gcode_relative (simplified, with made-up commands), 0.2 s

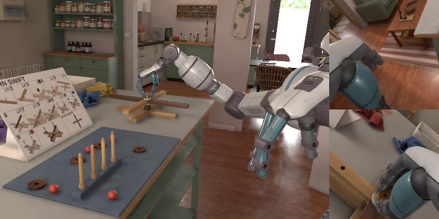R 415 -917 960, 1 1 -100, 81 -59 0, 17, tips 21 38 153, 34 75 155, 8 77 154. L 585 139 1089, 0 0 -100, -100 0 0, 119, tips 21 14 152, 30 -130 154, 6 -130 154. Base. Camera 1025 494 1331, -43 -86 -28, -90 44 3

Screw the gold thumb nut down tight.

T1 G91 G1 X-0.4 Y0.4 Z-0.2 A0.1 B0.0 C-9.7 S2.4
T1 M100 (thumb) -1.4 -0.4 1.1
